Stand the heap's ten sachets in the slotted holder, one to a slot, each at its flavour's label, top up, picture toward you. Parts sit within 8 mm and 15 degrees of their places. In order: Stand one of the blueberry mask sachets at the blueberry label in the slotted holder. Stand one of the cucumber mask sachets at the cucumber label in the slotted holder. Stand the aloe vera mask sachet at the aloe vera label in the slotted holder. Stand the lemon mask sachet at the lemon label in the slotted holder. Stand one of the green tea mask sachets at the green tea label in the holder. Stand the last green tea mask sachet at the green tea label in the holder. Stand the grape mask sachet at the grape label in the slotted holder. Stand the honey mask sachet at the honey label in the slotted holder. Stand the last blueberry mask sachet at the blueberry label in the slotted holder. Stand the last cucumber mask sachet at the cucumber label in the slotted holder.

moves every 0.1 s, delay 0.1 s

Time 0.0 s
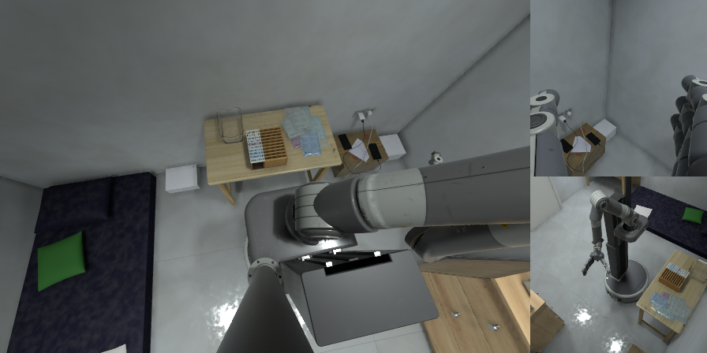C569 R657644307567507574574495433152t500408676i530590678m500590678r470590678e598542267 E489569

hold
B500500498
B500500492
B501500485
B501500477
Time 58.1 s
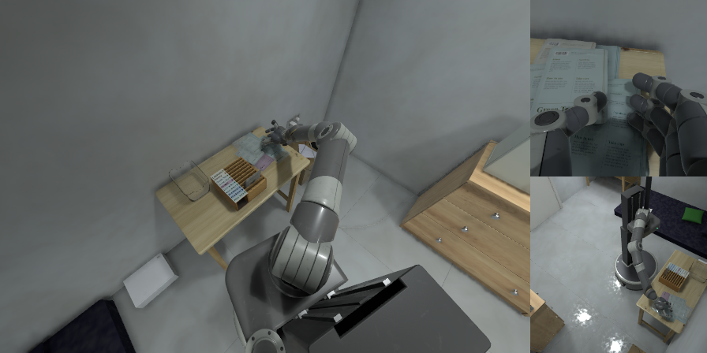C555 R503721477442562553567500574030t500472676i530526678m500525678r470526678e559617365 E472555

hold
hold
R504500496
R508500492
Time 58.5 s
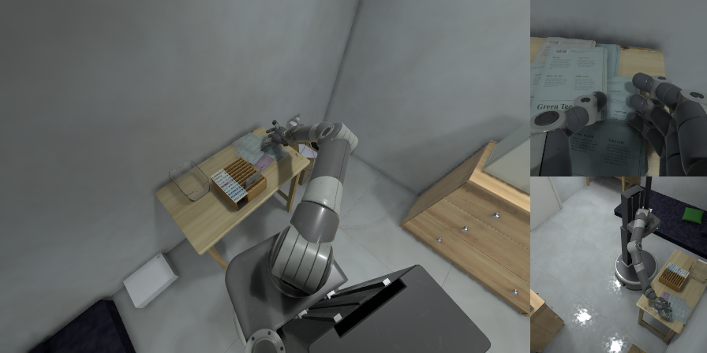C555 R504721476442562553567500574030t500472676i530526678m500525678r470526678e560617364 E472555

R510499490500499500500
R510500490
R509500491
R510500491
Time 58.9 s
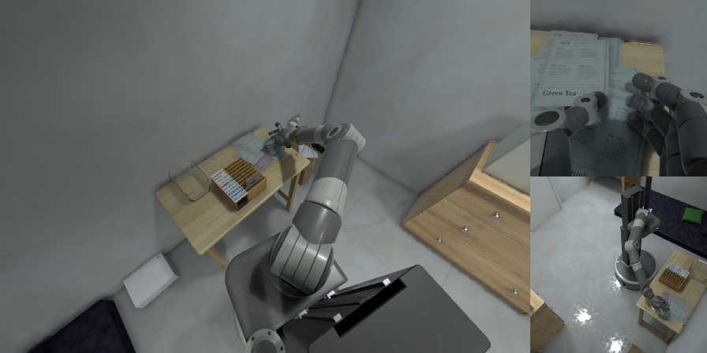C555 R509721472442562553567500574030t500472676i530526678m500525678r470526678e565615362 E472555

R509500490
R509500491
R509500491499499500500
R510500491
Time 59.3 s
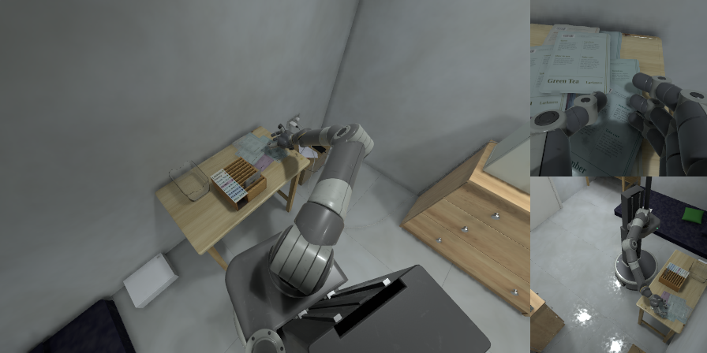C555 R513721468442562552567500575030t500472676i530526678m500525678r470526678e570614359 E472555

R509500490
R509500490
R510500491
R508500492500499499500
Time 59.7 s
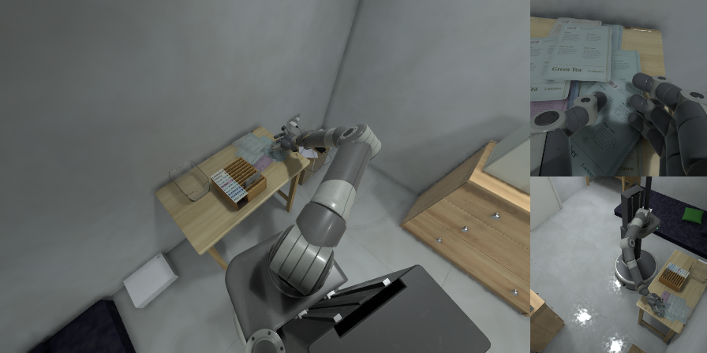C555 R517721464441562552566500575030t500472676i530526678m500525678r470526678e574612357 E472555

R507501493
R505503494
R506503494
R507501494
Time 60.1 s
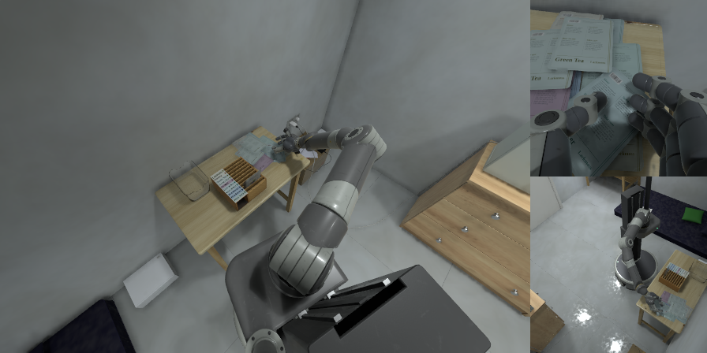C555 R520722461442563551566500575030t500472676i530526678m500525678r470526678e577612355 E472555

R508500493
R508500491
R509500491499499500500
R509499491
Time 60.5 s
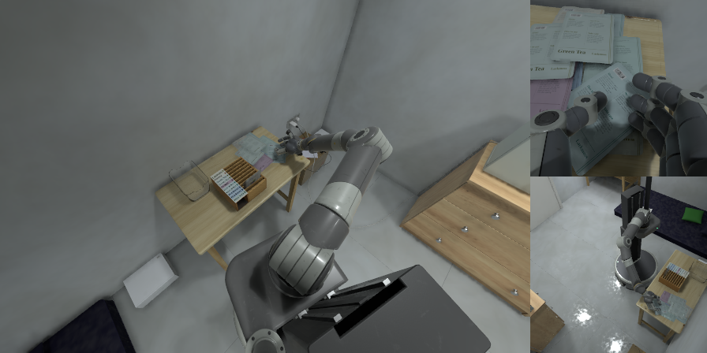C555 R524722458441563551565500576030t500472676i530526678m500525678r470526678e580611353 E472555

R508500491
R508500491
R508500492
R507500491
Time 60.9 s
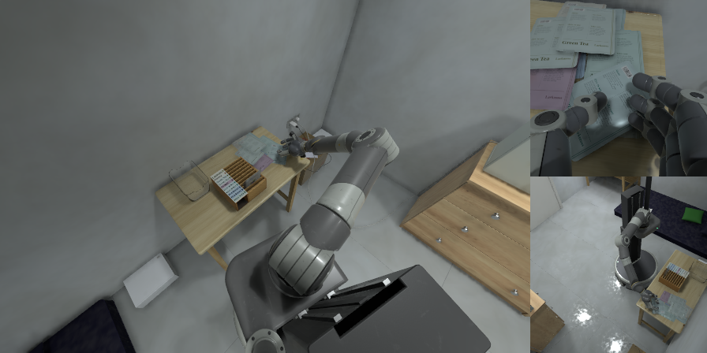C555 R527722454441563550565500576030t500472676i530526678m500525678r470526678e583609350 E472555

R508500491
R509500491
R507500491500499500500
R506500491
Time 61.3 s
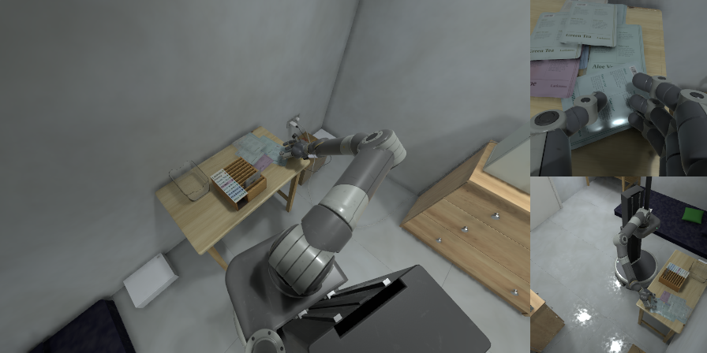C555 R531722450441563550565500576030t500472676i530526678m500525678r470526678e586609347 E472555

R505502493
R504504495
R504504494499500499500
R506501490
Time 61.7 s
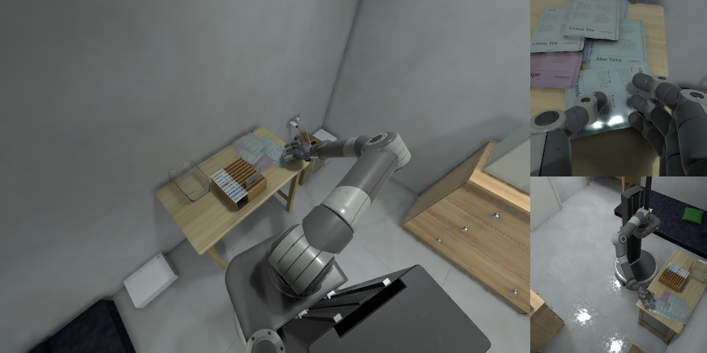C555 R533724447441564550565500576030t500472676i530526678m500525678r470526678e588609345 E472555

R509500484500499500500
R512500479500499500500
R512500474
R511500469499499500500
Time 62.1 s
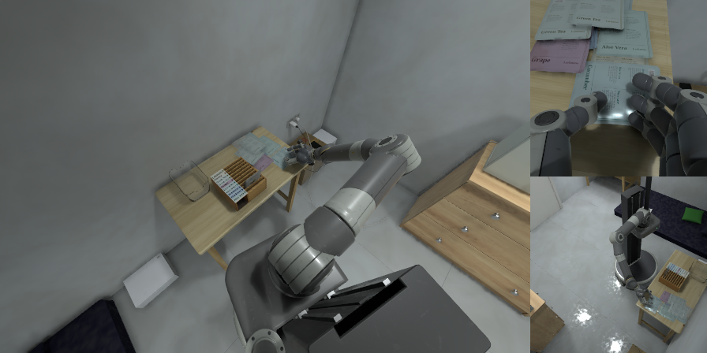C555 R538724438441564549564500577030t500472676i530526678m500525678r470526678e594607339 E472555

R508500467
R504500466499499500500
R499500469
R497500474500498500500
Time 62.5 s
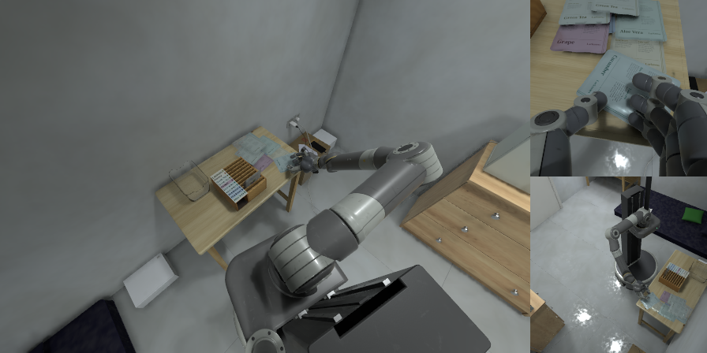C555 R540724424441565548564500577030t500472676i530526678m500525678r470526678e601604329 E472555

R496500480
R496499486499499500500
R496494493
R496490500
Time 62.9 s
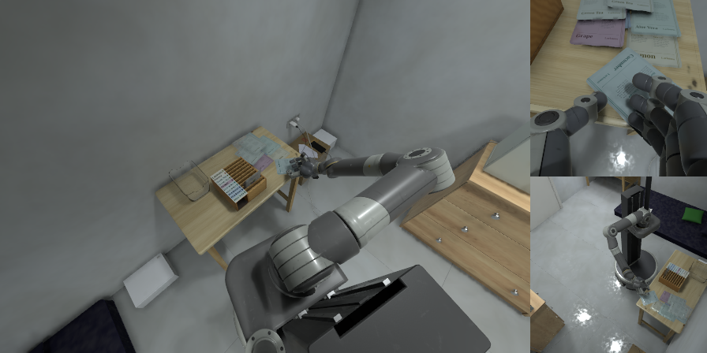C555 R538723417441565547562500578030t500472676i530526678m500525678r470526678e603602325 E472555

R489490509
R480493515
R475495519
R476495519
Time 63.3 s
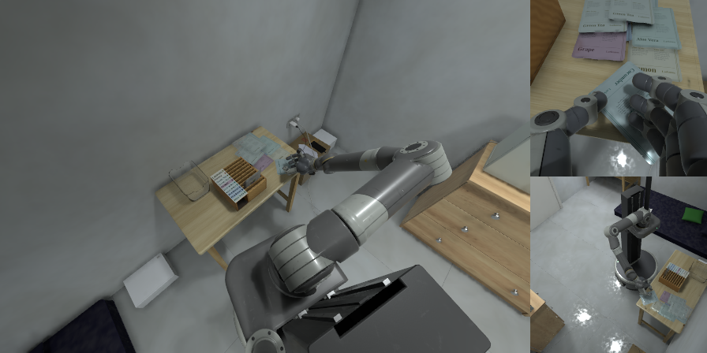C555 R531719423440565547562500578030t500472676i530526678m500525678r470526678e600600330 E472555

R485497511
R495499503
hold
hold
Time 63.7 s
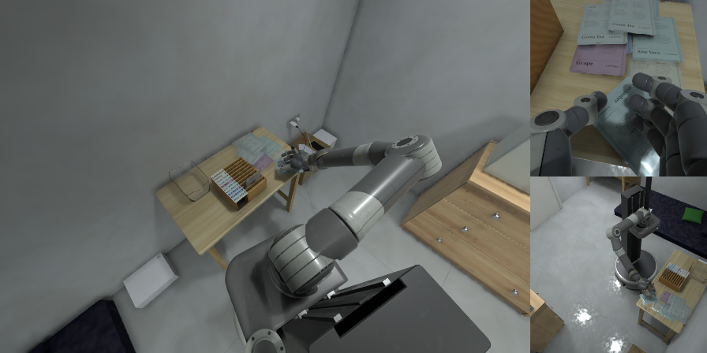C555 R527718426441565547562500578030t500472676i530526678m500525678r470526678e597600333 E472555

R505503503
R510506506
R512507507
R511507506501500500500
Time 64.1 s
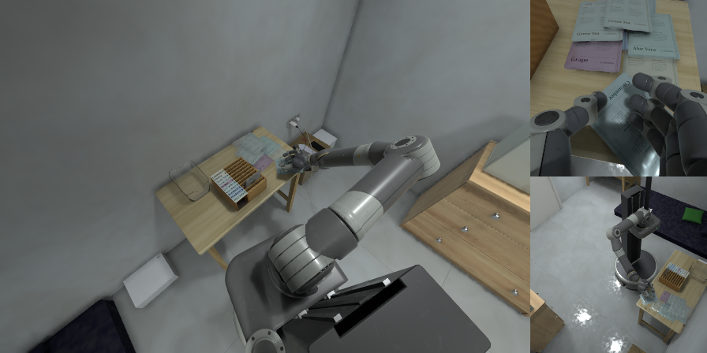C555 R530720428440565547562500578030t500472676i530526678m500525678r470526678e597602334 E472555

R507508504
R503508501
R500506500
R501503499
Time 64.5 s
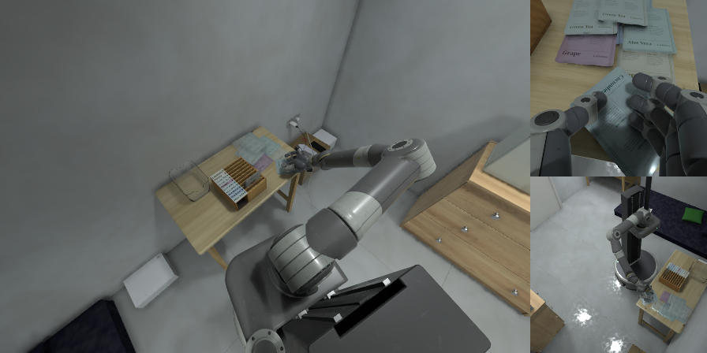C555 R532724429440565547562500578030t500472676i530526678m500525678r470526678e597605334 E472555

R504500496
R507500492
R511500488
R514500485
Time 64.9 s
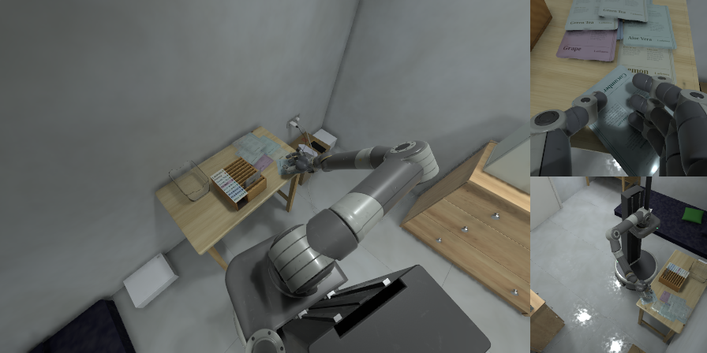C555 R535724425441565548562500578030t500472676i530526678m500525678r470526678e600605331 E472555

R514500486499500500500
R510499489
R505493494
R502488498
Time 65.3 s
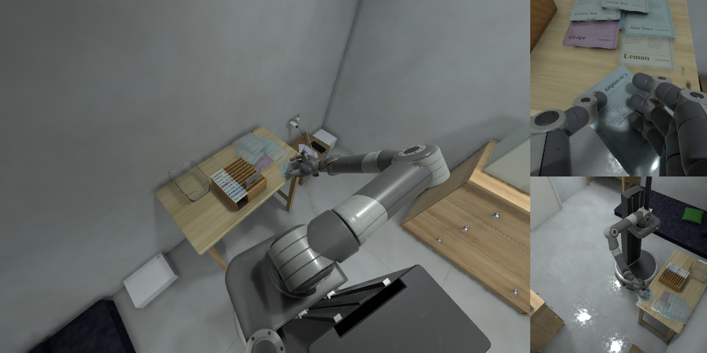C555 R540723421441565547562500578030t500472676i530526678m500525678r470526678e602602327 E472555

R500491501
hold
hold
hold
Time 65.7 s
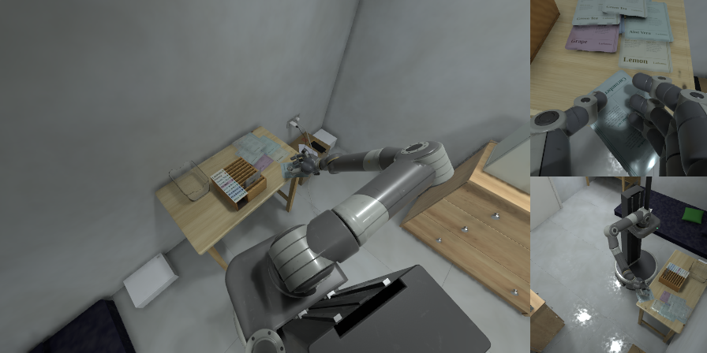C555 R540720421441565547562500578030t500472676i530526678m500525678r470526678e601600327 E472555

Rt500499500m500501500
Rt500492503i500513503m500510503r500513503
Rt500469507i500545504m500526505r500545504
Rt500449504i500578492m500551503r500578492
Rt500447499i500583477m500547500r500583478
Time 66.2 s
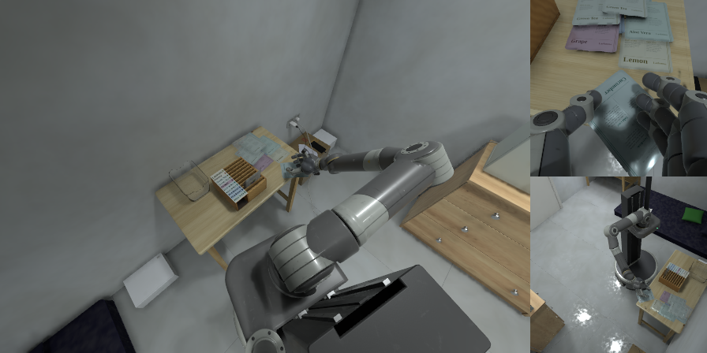C555 R540720421441565547562500578077t500450683i530565683m500549684r470565683e601600327 E472555

Rt500459494i500557476m500535497r500557476
Rt500478494m500522494
Rt500489496i500511491r500511491
hold
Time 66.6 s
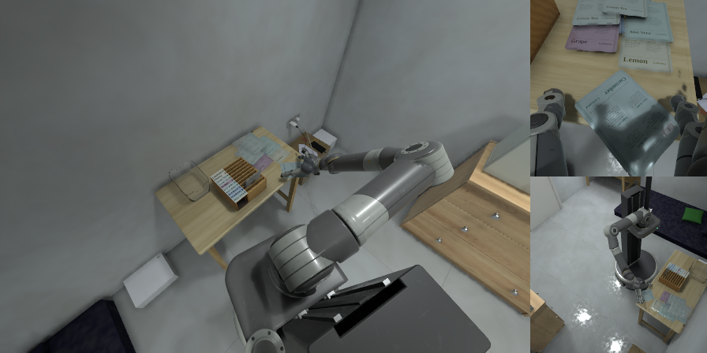C555 R540720421441565547562500578152t500412678i530622659m500588679r470622660e601600327 E472555

R503500498t500500498m500498499
R517500489499502504500t500509499m500488500
R532501480497504508500t500510499m500488500
R540501476496505509500t500510499m500489499
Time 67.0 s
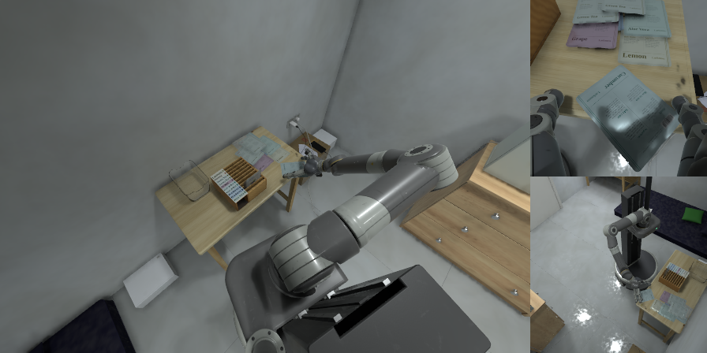C555 R547720416439563548565505576139t500417677i530625657m500579679r470625657e604601323 E472555

R539502477496505509500t500508499m500489499
R537502478496505510500t500507500m500489500
R534502480495505510500t500506500m500488500
R527503486494506511500t500507500m500487500
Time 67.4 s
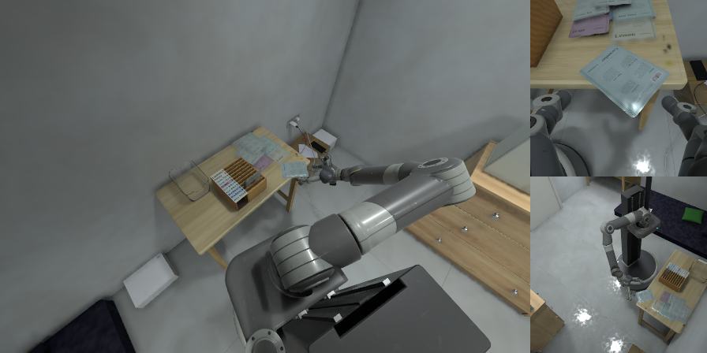C555 R563721407434557549569520570118t500426676i530625657m500567678r470625657e609602314 E472555

R518504493494506513500t500507500m500488500
R511505499494507515500t500508499m500488500
R507506502494508515500t500508499m500488500
R505506503493508515500t500509500m500488500
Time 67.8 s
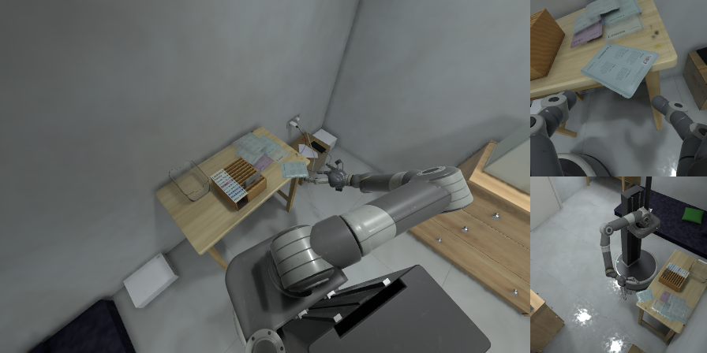C555 R569723406428547551569541559095t500434676i530625657m500552678r470625657e610610313 E472555

R504505503493508516500t500509500m500488500
R504505502493509516500t500510500m500488500
R505506502494509515500t500510500m500488500
R505505503494509515500t500510500m500488500
